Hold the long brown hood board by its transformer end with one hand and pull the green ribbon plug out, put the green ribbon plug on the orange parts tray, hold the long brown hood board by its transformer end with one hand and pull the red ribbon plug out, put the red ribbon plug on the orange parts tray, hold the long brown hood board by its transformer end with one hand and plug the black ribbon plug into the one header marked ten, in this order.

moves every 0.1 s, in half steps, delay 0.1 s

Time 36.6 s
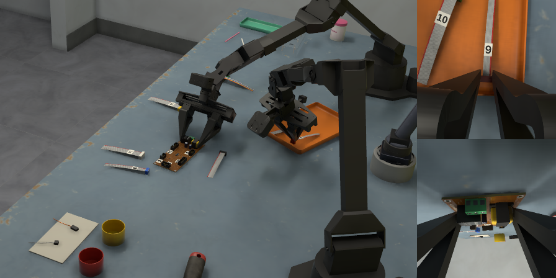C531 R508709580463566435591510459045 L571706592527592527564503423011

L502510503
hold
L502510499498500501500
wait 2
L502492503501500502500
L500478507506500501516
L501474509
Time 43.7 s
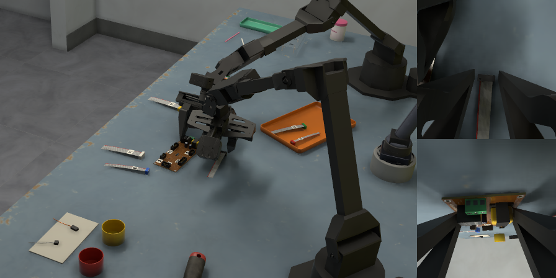C531 R508709580463567435591510459045 L528708577511592538594502467025

hold
L499496506
hold
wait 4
L499496506502500503476
hold
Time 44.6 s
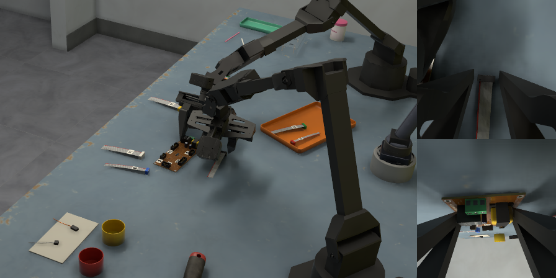C531 R508709580463567435591510459045 L528708577511592538594502467023

hold
hold
L501496502
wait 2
L493456507507500503500
L482418509511502505500
L464382500512506507500
L441356491513510508500
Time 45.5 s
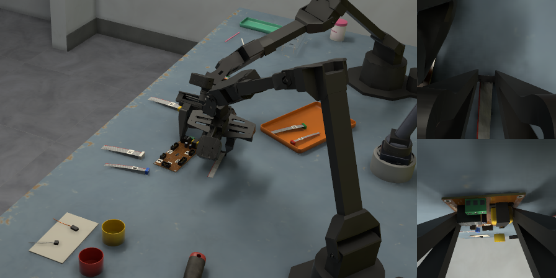C531 R508709580463567435591510459045 L527708577511592538594503466016

L415374473509514506500
L395412457505516504500
L377446445504518502500
L369472441504518502500
L376504443501514502500
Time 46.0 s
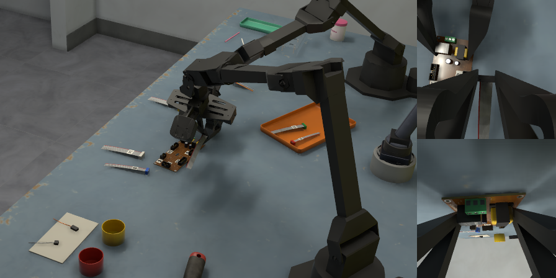C531 R508709580463567435591510459045 L513692571514592538590504457016

L393524451501510502500
L423538465501506502500
L453544476
L478534488
L486522497503500501500
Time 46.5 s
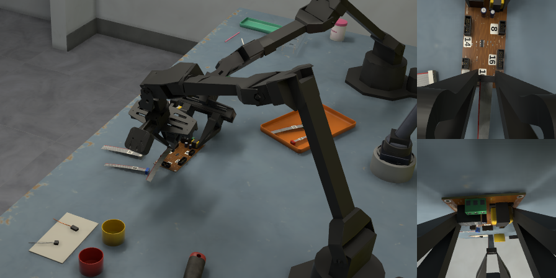C531 R508709580463567435591510459045 L496698562517592536587504450016

hold
hold
hold
L497494502
hold
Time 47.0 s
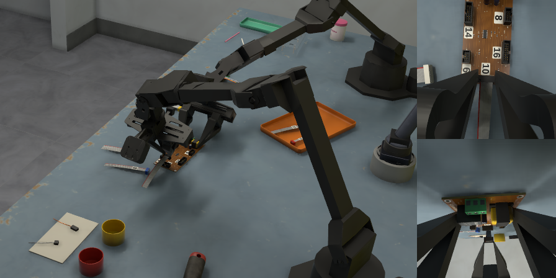C531 R508709580463567435591510459045 L495702561517592536587503450016

L496498501
L496500501501498502500
L496506501
L494510499
L494512499498498501500
L496510498
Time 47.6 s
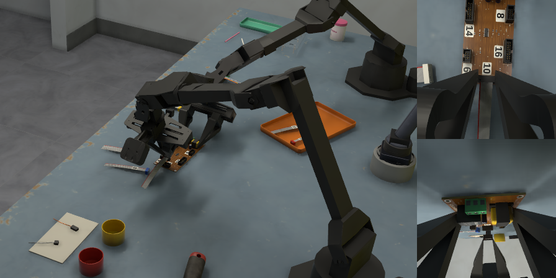C531 R508709580463567435591510459045 L494703561517592536587504450016

hold
hold
hold
L499508498500500500500
L501518494497500499500
L503532491493500497500
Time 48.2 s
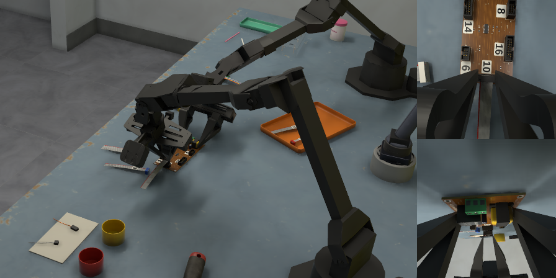C531 R508709580463567435591510459045 L494705561517592535587503451016

L507544486492502496500
L509556482489502495500
L512560478488502493500
L512558478
hold
